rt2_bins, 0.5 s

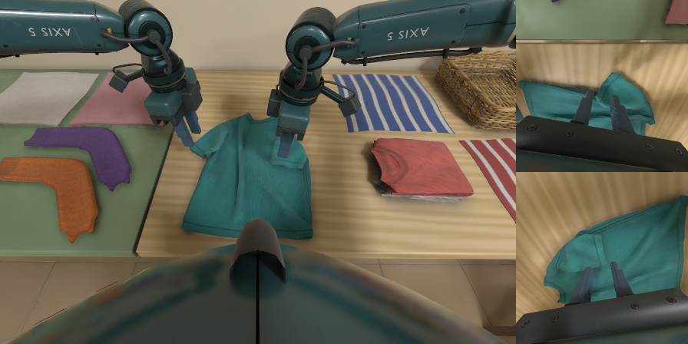R 453 -55 74, 4 9 -100, -98 18 -2, 30. L 481 139 75, 1 -10 -99, 97 -23 3, 29. Base. Head 0 52. Camera 104 0 428, 62 0 -79, 0 -100 0

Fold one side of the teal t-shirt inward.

0 129 128 114 111 120 125 184 135 129 114 141 122 78 189 128 128 128 128 128
